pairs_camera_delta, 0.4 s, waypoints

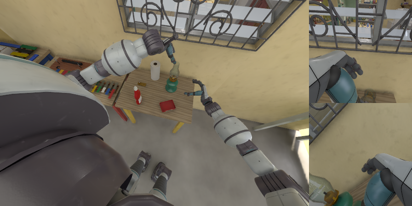R 294 -132 854, -78 -36 50, 58 -73 37, 119, tips 21 -17 148, 30 133 150, 6 138 149. L 121 -310 686, 54 34 77, 9 89 -45, 76, tips 22 -10 153, 34 -106 154, 9 -107 154. Base. Camera 835, 0 -45 -89

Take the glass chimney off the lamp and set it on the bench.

R: position x=-99 y=-43 z=+66 rotation rx=+0.6 ry=-2.3 rz=-1.8 thumb thumb_x=+0 thumb_y=-7 thumb_z=-2 index index_x=+0 index_y=+7 index_z=-3 middle middle_x=+0 middle_y=+2 middle_z=+0 | L: position x=+7 y=+5 z=+10 rotation rx=+0.1 ry=+0.1 rz=-0.1 grip=+1 thumb thumb_x=+0 thumb_y=+0 thumb_z=+0 index index_x=+0 index_y=+0 index_z=+0 middle middle_x=+0 middle_y=+0 middle_z=+0 | base forward=+0 left=+0 turn_left=+0.0
